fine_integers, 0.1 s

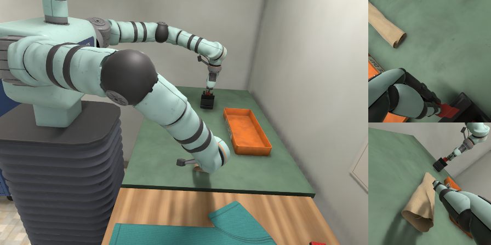R 512 -161 864, 3 20 -98, 18 96 21, 25, tips 47 87 62, 23 121 81, 3 129 85. L 561 348 940, 6 61 -79, 7 79 61, 0, tips 12 -34 105, 18 -42 106, 3 -41 105. Base. Camera 416 -750 1357, 2 87 -49, 100 1 6
51223,-16091,86446,2824,30969,3234,2532,4708,8685,6214,2277,12078,8106,325,12876,8546,56106,34845,93971,1395,29355,10072,0,1234,-3415,10535,1825,-4243,10561,345,-4085,10549,0,0,0

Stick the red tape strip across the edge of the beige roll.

51215,-16080,86451,2824,30969,3234,2546,4708,8689,6205,2278,12070,8116,328,12883,8538,56135,35081,94119,1399,29476,9746,0,1286,-4278,10269,1757,-3662,10369,368,-3819,10413,0,0,2
